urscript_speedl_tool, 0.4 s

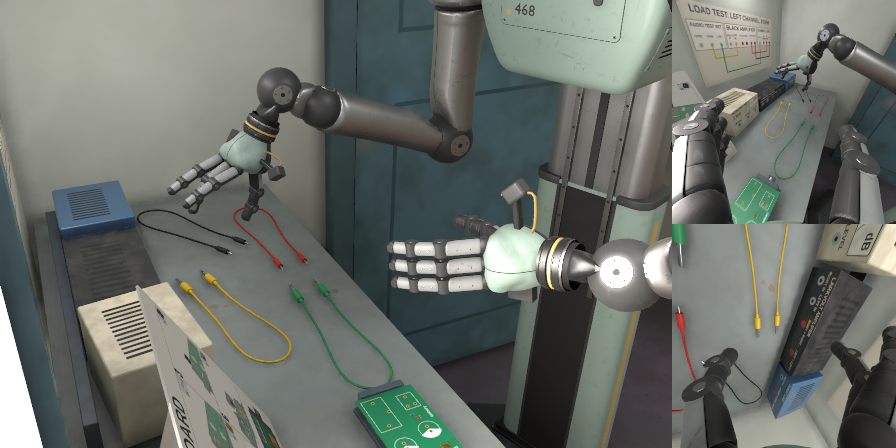R -202 522 1086, -45 88 -17, -60 -44 -67, 109, tips 0 -65 145, 23 103 129, 0 62 147, -23 103 129. L 126 409 752, -77 17 62, 63 0 78, 126, tips 0 76 145, 23 -74 147, 0 -74 147, -23 -74 147. Base. Camera 691, 0 45 89, 100 0 0

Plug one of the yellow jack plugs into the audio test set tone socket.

speedl(in_tool([0.002, -0.026, 0.055, 0.09, 0.05, -0.16]), a=5) # right
rq_move(87) # right
set_thumb([0.000, 0.017, 0.000]) # right
set_index([0.000, 0.000, 0.000]) # right
set_middle([0.000, -0.033, 0.000]) # right
set_ring([0.000, 0.000, 0.000]) # right
speedl(in_tool([0.000, 0.000, 0.000, 0.00, 0.00, 0.00]), a=5) # left
rq_move(0) # left
set_thumb([0.000, 0.000, 0.000]) # left
set_index([0.000, 0.000, 0.000]) # left
set_middle([0.000, 0.000, 0.000]) # left
set_ring([0.000, 0.000, 0.000]) # left
set_base([0.000, 0.000, 0.000])
